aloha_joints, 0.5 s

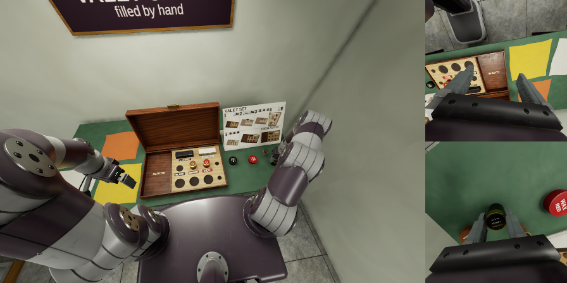R joints 42 60 19 80 0 21 -27, 379 -477 840, 0 0 -100, 27 96 0, 41. L joints 35 -10 19 132 0 39 -55, 250 320 1125, 1 1 -100, 34 94 1, 94. Torso joints 805. Base. Head -8 55. Camera 13 -12 1670, 57 -8 -82, -14 -99 0
[0.608, -0.182, 0.335, 2.299, -0.002, 0.680, -0.956, 1.00, 0.736, 1.040, 0.334, 1.405, 0.003, 0.358, -0.469, 0.44, 0.805, 0.000, 0.000, 0.000, -0.140, 0.960]

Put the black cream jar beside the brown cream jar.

[0.608, -0.182, 0.336, 2.299, -0.002, 0.680, -0.956, 1.00, 0.732, 0.861, 0.323, 1.519, 0.003, 0.433, -0.466, 0.38, 0.805, 0.000, 0.000, 0.000, -0.140, 0.960]
